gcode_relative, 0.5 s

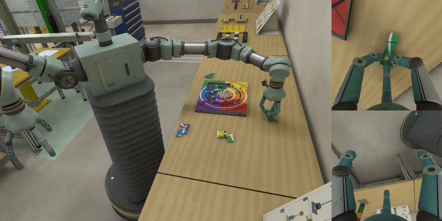R 361 -375 1081, 0 0 -100, 0 100 0, 142, tips 0 -82 147, 71 41 147, -71 41 147. L 489 612 858, 0 0 -100, -23 97 0, 20, tips 0 18 146, 16 -9 146, -15 -9 146. Base. Camera 1068 -184 1578, -74 31 -60, 46 88 -11

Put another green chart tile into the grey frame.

T2 G91 G1 X0.5 Y0.4 Z-8.1 A0.0 B0.0 C0.0 S0.0
T2 M100 (thumb) 0.0 -4.8 0.0
T2 M100 (index) -4.3 2.1 0.1
T2 M100 (middle) 4.3 2.1 0.1
